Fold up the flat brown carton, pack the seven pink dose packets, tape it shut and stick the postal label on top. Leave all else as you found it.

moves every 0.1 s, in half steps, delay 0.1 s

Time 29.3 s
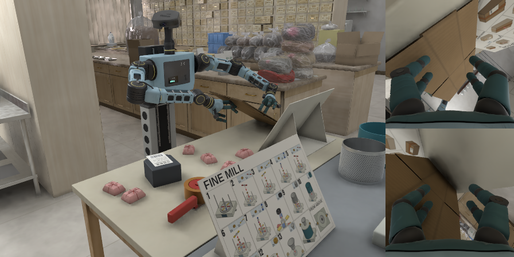C518 R546613646578550538438571532068t519457631i519543631m481543631r481457632e430572605 L608623697469535412546424454070t519543631i519457631m481457631r481543631e569570786

R494504475477496449500 L493476473461504464500
R494504477478498453500 L494478475466504467500
R494504477478498453500r500500499 L494480475468504468500
R494504477478500453500r500500499 L491480473468504468500
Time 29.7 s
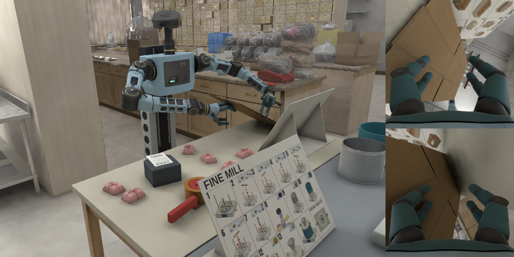C518 R545613641588531536461590519068t519457631i519543631m481543631r481457632e423581608 L608619692473520406528408473070t519543631i519457631m481457631r481543631e568573786

R494504475477502451500 L491480472466506467500
R494504475475504451500 L490478470465506465500
R495506478480504458500r500498500 L487484473472506471500
R495506485485504467500 L486486475478504478500
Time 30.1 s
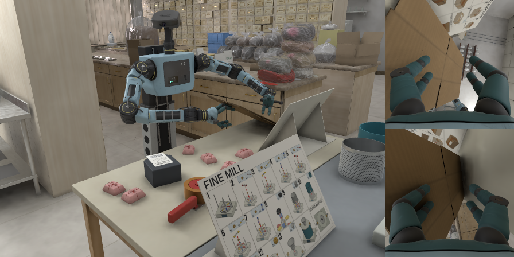C518 R545613638593512534485599507068t519457631i519543631m481543631r481459631e417602620 L607616687473507404510401490070t519543631i519457631m481457631r481543631e568577783

R497502492491504480500r500497500 L484492482
R499500496 L485494486
hold
Rr500497500
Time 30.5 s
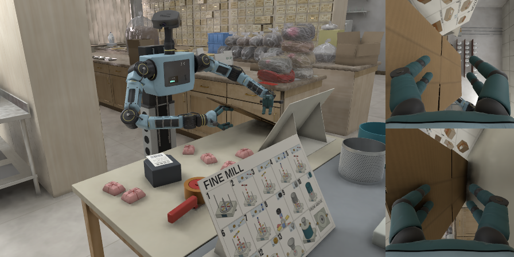C518 R545614636595501532499600500068t519457631i519543631m481543631r481458631e417611630 L605614684471501404500400499070t519543631i519457631m481457631r481543631e568580782

hold
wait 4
R496498499 L496498499
hold
hold
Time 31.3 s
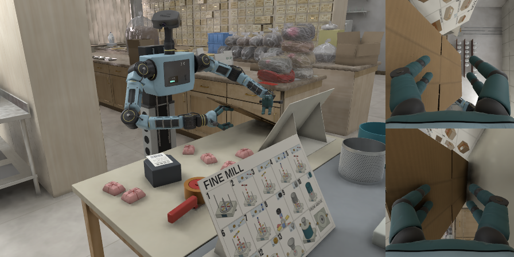C518 R545614636595500531500600500068t519457631i519543631m481543631r481457631e417611630 L604614683471500404500400500070t519543631i519457631m481457631r481543631e568580782

hold
R490498501509500516500r500497500 L492490494515496508500t500506500i500495500m500494500r500506500
R483500499520502534500 L487482487533492517500t500516500i500484500m500484500r500516500
R474498498527504550500 L480474479551488525500
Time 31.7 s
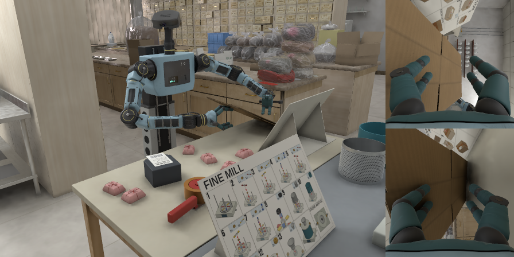C518 R545614636595503531496600502068t519457631i519543631m481543631r481457631e416610629 L604614683472503404502400496075t519545631i519455631m481455631r481545632e568579782

R468502494533508561500r500498500 L477470476559486531500
R465502490534512565500e510320391 L477472474565484531500r500505499
R463504485536516566500r500499500e514334420 L477474474567484531500
R463504485537520568500 L472478473568484528500
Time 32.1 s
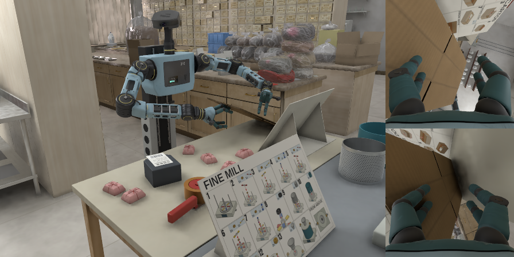C518 R540615636591528531466592520069t519457631i519543631m481543631r481456631e415588611 L600610679476530408519408465101t519558631i519441631m481442631r481558631e569569786

R465508489537522568500 L470486472569482524500
R468514492539524567500 L465494470571480519500
R470522493538524565500r500501500 L462500468574480513500
R471528495540524563500 L462504466575478511500
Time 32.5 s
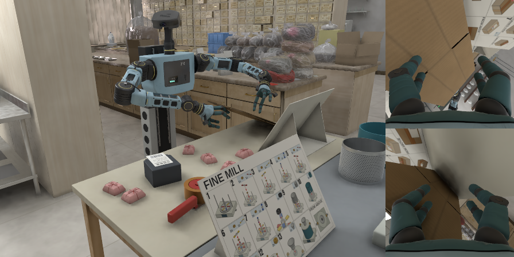C518 R535617634580553529440567543069t519457631i519543631m481543631r481456631e417572605 L595609674477560423534431436102t519559631i519441631m481441631r481559631e571565784

R473534496541524560500 L462508466574478507500
R473540496542524558500 L462508466569478505500
R471546495541526554500 L460510467564480502500e529502398
R470552493537528547500e521500499 L456512468556484503500
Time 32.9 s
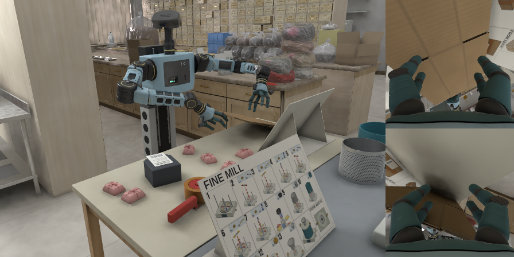C518 R530623633564569534431533564069t519457631i519543631m481543631r481456631e420570604 L589611669481585450545463419102t519559631i519441631m481441631r481559631e576567772

R469556489529528543500 L454516469547490503500
R470556487520524535500 L452520470539494504500
R473554488510520530500 L453522471533496504500
R475546487501512527500 L455524473528498503500
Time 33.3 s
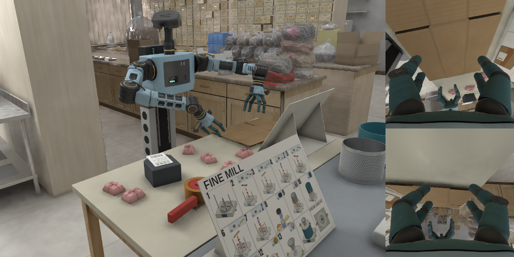C518 R526633631552577537437506577069t519457631i519543631m481543631r481457631e423570604 L582614665481594473550486415102t519559631i519441631m481441631r481559631e579567757

R475538487493508523500 L460526475525498504500
R475524487488502521500 L468530481518500503500
R475516487485500520500 L479534488513500502500
R472506486482500523500 L488536496
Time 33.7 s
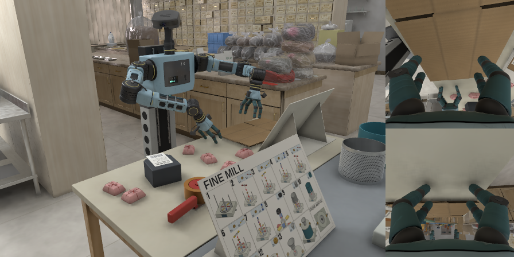C518 R521639629543584533440500580069t519457631i519543631m481543631r481457631e424570604 L576619661479597485551498414102t519559631i519441631m481441631r481559631e579569746

R467502483481500525500 L494536500
R455494477476496529500 L496532499
R444482470471492535500 L498528501
R427466463466488538500 L498518501
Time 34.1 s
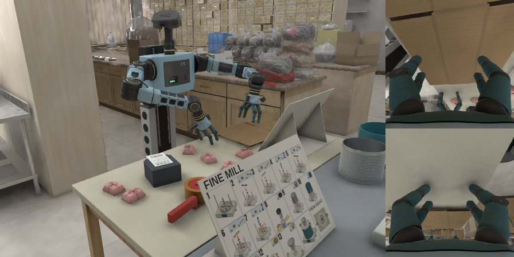C518 R516639625531592524439500579069t519457631i519543631m481543631r481457631e426567604 L575625661479597488551500414102t519559631i519441631m481441631r481559631e578571744

R415454459463484542500
R413452459465484541500
R423456464470486535500
R448470475479490526500
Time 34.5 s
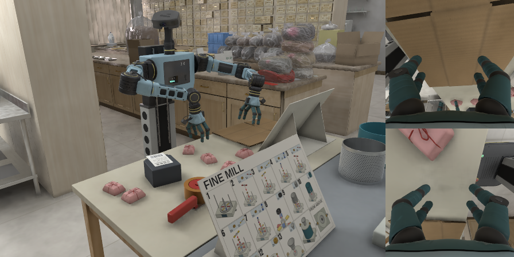C518 R502633619509599507433501574069t519457631i519543631m481543631r481457631e425560603 L575626661479597488551500414102t519559631i519441631m481441631r481559631e578572744

hold
hold
hold
R498498501
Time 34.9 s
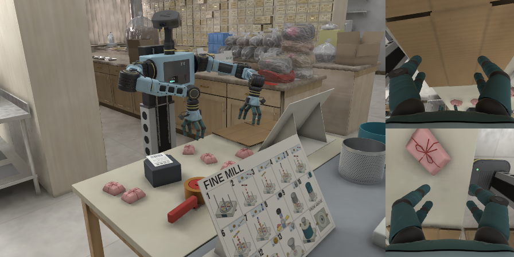C518 R497630616500600500431500572069t519457631i519543631m481543631r481457631e424557603 L575626661479597488551500414102t519559631i519441631m481441631r481559631e578572744

hold
R501500496 L513500521501498497500t500488500i500511500m500512500r500488500
R505504484e508498497 L540504552504496494500i500512500
R508506479e508498499 L571508586506494492500t500488500i500511500m500512500r500488500
R507504483e508498499 L591510611509492489500t500495500i500509500m500504500r500495500
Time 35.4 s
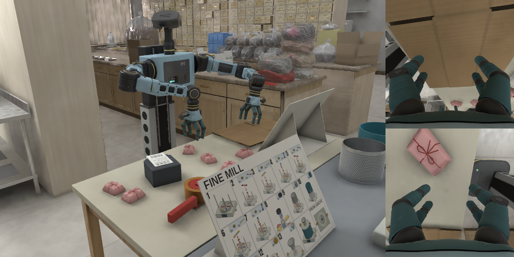C518 R498630615500600500431500572069t519457631i519543631m481543631r481457631e425556603 L577627663480597488552500414087t519550631i519448631m481448631r481552631e578571746

L601510622508492487500t500496500i500504500m500505500r500495500
L605510627510490486500i500504500m500504500r500496500
L606510629510490486500t500496500i500505500m500506500r500494500
L606510629512490485500t500488499i500517499m500517499r500483499
